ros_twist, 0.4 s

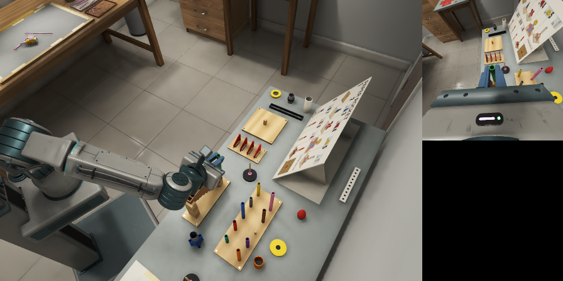R 535 -395 1063, 73 37 -57, 35 -93 -14, 11. Base. Camera 336 -794 1785, 25 52 -81, 82 -56 -11

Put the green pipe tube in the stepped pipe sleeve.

twist: {linear: {x: -0.014, y: 0.055, z: -0.004}, angular: {x: 0.02, y: -0.06, z: 0.00}}
gripper: {position: 0.007}
cmd_vel: {linear: {x: 0.000, y: 0.000}, angular: {z: 0.000}}
